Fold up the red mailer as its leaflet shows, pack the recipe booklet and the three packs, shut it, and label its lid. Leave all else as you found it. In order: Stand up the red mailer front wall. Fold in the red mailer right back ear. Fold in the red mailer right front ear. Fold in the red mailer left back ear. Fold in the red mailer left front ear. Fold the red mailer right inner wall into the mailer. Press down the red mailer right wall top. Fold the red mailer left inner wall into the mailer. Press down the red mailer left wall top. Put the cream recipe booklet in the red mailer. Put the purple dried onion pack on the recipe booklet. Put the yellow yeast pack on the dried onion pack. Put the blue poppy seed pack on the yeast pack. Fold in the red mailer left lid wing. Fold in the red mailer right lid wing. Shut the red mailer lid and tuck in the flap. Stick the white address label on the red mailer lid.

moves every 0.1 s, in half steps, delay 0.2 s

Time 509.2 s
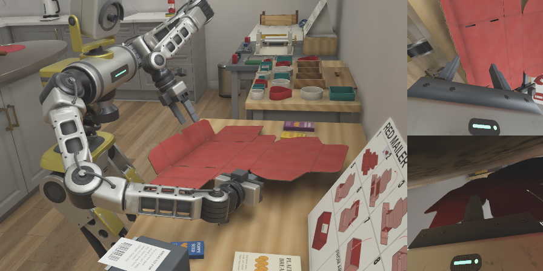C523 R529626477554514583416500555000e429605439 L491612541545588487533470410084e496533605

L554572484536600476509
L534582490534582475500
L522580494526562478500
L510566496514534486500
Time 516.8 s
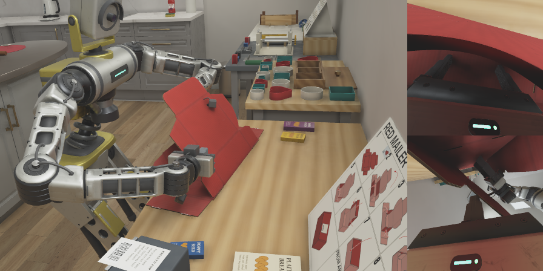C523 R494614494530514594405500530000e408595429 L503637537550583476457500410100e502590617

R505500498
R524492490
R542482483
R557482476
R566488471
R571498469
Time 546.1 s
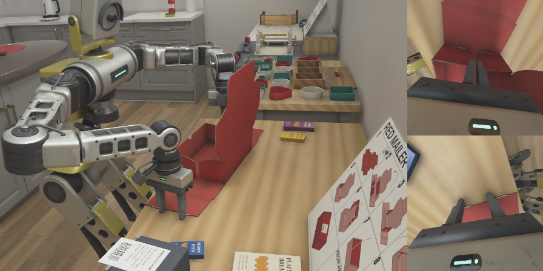C523 R473639456500600500415500553051e409575425 L514623552501599484591492458006e500577631

R504494506511500522500
R504492506513500527500
R501492507515496526500
R501496507514482512500
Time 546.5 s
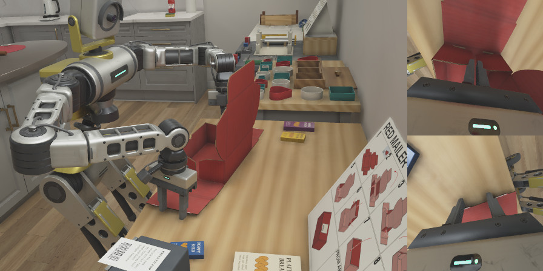C523 R473638456484598506416483552051e415576425 L514623552501599484591492459006e500577631

R502500505518468499500
R503500508533478479500
R505496513550496462500
R507492516560504453500
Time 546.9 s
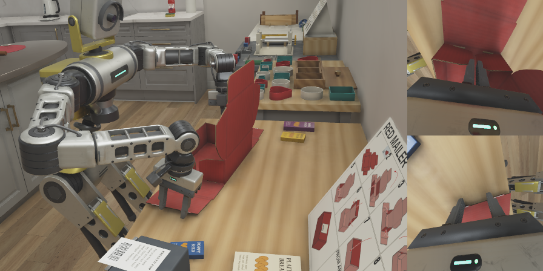C523 R473637457489597523409481536051e413576425 L514623552501599484591493458006e500577631

R508488512564506451500
R508484512563506452500
R510478513560504453500
R512476514551500460500
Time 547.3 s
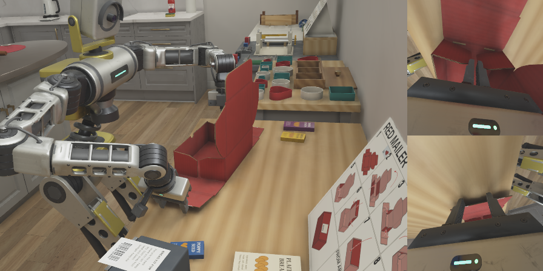C523 R474635460518579559406496534051e395574425 L514624552501599484591493458007e500577632

R511478511539498468500
R508486508523498481500
R503494503
hold
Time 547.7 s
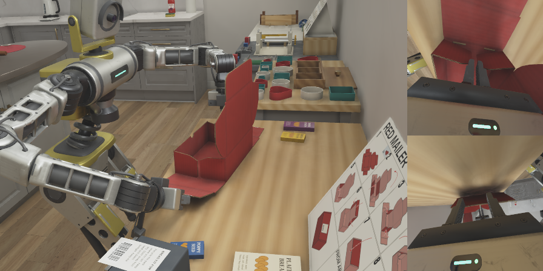C523 R476631462534552578407508535051e392574425 L514624552500599484591493458007e500577631

R499500502500500500500
hold
R502500501
R501498503501500498500
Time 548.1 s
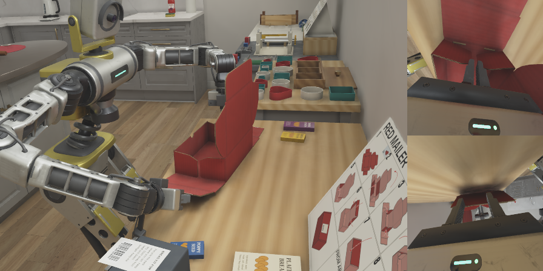C523 R476631462534552578407508535051e391574425 L514624552500599484591493458007e500577631

R504492512505498489500 L503512508
R505486524506494481500 L507512516
R506484528497490481500 L509512519
R504482528483488482500 L508514518
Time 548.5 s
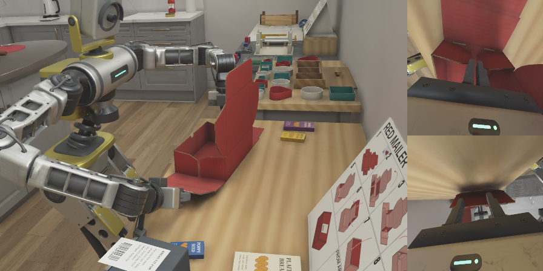C523 R477629464536547580407514534051e391574425 L514624553500599484591493458006e500577632

R503476525472486484500 L505514513
R502474520469486487500
R503484514479490493500
hold
